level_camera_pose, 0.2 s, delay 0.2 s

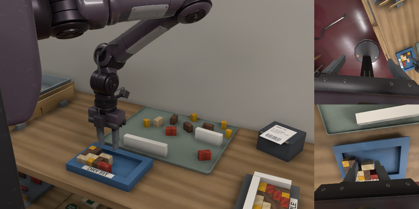R -151 535 887, 0 100 0, 87 0 -49, 44. L -574 213 797, 0 100 0, 85 0 52, 110. Base. Camera 1470, 0 41 91, 100 -1 0
R462634472500600500587500451044 L356553449500600500585500552110 B500500500

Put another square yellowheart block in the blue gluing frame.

R474632497500600500575500434044 L357553449500600500585500552110
